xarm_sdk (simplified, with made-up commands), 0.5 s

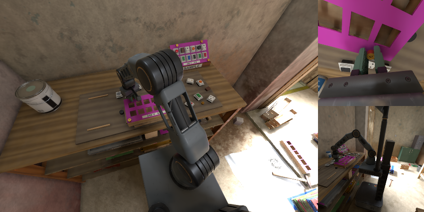R 520 160 78, 0 1 -100, -50 87 0, 17. Base. Camera 9 145 677, 55 -17 -82, -30 -96 0
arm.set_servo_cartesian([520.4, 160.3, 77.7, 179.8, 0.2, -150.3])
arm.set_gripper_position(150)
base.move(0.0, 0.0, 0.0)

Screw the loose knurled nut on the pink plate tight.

arm.set_servo_cartesian([520.4, 160.3, 77.6, 179.4, 0.6, -150.6])
arm.set_gripper_position(286)
